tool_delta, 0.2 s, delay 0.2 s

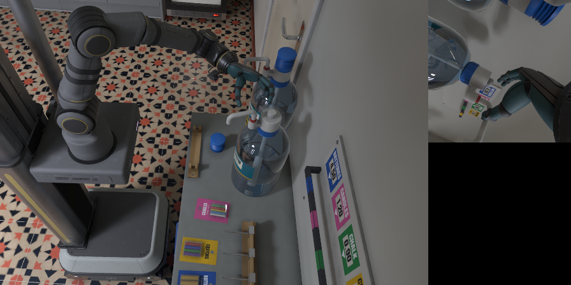R 137 641 600, 16 31 -94, 98 -15 12, 69, tips 12 -2 104, 20 80 105, 6 80 105. Base. Camera 1010, 4 81 58, 100 -5 0

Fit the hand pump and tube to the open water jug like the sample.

R494512506513536511499t500500500i500500500m500501500 B500500500
